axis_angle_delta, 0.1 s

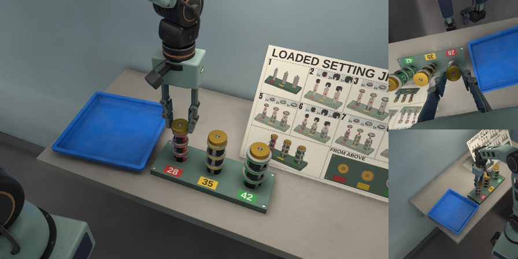R 391 -195 153, 1 -1 -100, 8 100 0, 42. Base. Camera -133 -333 653, 70 14 -70, 22 -98 2

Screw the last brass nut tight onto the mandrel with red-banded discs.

position: 0.0 0.0 0.1; rotation: 0.00 0.00 -1.00 17.0; gripper: 5.2
base: 0.0 0.0 0.0
